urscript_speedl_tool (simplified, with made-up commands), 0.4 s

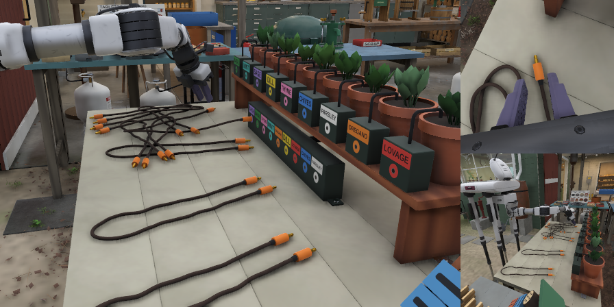R -82 334 1366, 31 86 40, 79 0 -61, 27. Base. Camera 388, 0 36 93, 100 0 0

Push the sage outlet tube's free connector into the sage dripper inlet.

speedl(in_tool([-0.009, 0.003, 0.080, 0.01, 0.04, 0.00]), a=5)
rq_move(191)
set_base([0.000, 0.000, 0.000])
